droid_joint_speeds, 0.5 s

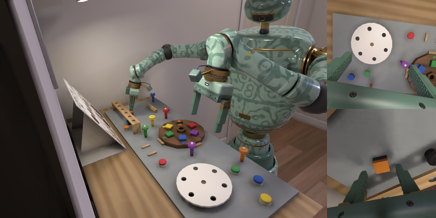R joints 74 81 -75 98 96 -83 -103, 477 -525 62, 22 -15 -96, 55 83 0, 54. L joints 92 13 -55 78 120 -142 -88, 591 73 255, 22 -7 -97, -31 -95 0, 110. Torso joints 284. Base. Camera 1019 376 550, -59 -67 -45, -73 68 -5

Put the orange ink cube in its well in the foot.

[-0.07, -0.06, -0.03, -0.10, -0.09, 0.12, -0.05, 0.51, 0.00, 0.00, 0.00, 0.00, 0.00, 0.00, 0.00, 0.00, 0.000, 0.000, 0.000, 0.000]
